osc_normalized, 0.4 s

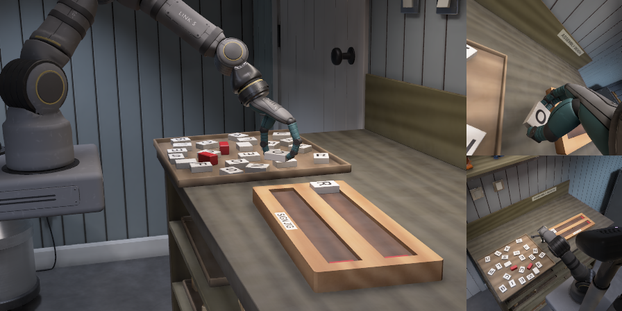R 531 -80 71, -3 0 -100, 72 -69 -2, 42, tips 13 11 104, 18 65 105, 3 66 105. Base. Camera 149 -1327 369, 22 95 -23, 97 -23 -3

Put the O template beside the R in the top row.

[0.155, -0.550, -0.035, -0.001, 0.002, 0.573, 0.32, 0.000, 0.000, 0.000, 0.000, 0.000, 0.000, 0.000, 0.000, 0.000, 0.000, 0.000, 0.000]
